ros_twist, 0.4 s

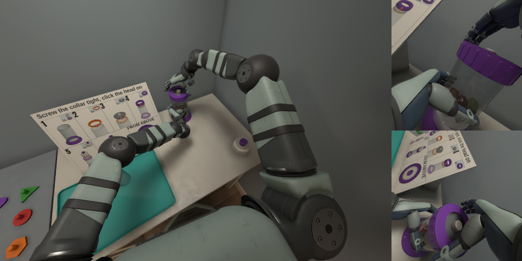R 669 -129 181, 0 0 -100, 59 81 0, 81, tips 12 -22 97, 18 105 94, 4 101 98, -10 100 96. L 670 -127 88, 74 -62 -25, -64 -77 1, 81, tips 13 11 103, 17 -88 105, 3 -85 105, -10 -85 102. Base. Head -20 54. Camera 125 -27 612, 55 -20 -81, -34 -94 0

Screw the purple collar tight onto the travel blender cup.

right_twist: {linear: {x: -0.001, y: 0.000, z: 0.001}, angular: {x: -0.01, y: 0.00, z: 0.09}}
right_gripper: {position: 0.081}
right_thumb: {thumb_x: 0.000, thumb_y: 0.000, thumb_z: 0.002}
right_index: {index_x: 0.000, index_y: -0.033, index_z: 0.023}
right_middle: {middle_x: 0.000, middle_y: -0.007, middle_z: 0.005}
right_ring: {ring_x: 0.000, ring_y: -0.020, ring_z: 0.008}
left_twist: {linear: {x: 0.000, y: 0.000, z: 0.000}, angular: {x: 0.00, y: 0.00, z: 0.00}}
left_gripper: {position: 0.070}
left_thumb: {thumb_x: 0.000, thumb_y: 0.000, thumb_z: 0.000}
left_index: {index_x: 0.000, index_y: 0.000, index_z: 0.000}
left_middle: {middle_x: 0.000, middle_y: 0.000, middle_z: 0.000}
left_ring: {ring_x: 0.000, ring_y: 0.000, ring_z: 0.000}
cmd_vel: {linear: {x: 0.000, y: 0.000}, angular: {z: 0.000}}
head: {pan: 0.00, tilt: 0.00}
